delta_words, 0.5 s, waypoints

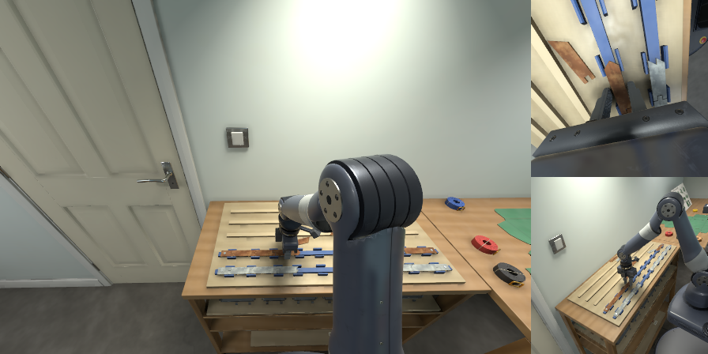R 78 639 411, 0 100 0, 1 0 -100, 31. Base. Camera 674, 0 59 81, 100 0 0

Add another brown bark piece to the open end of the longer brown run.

R right 27 up 24 away 11 tipaway 0 B500500500
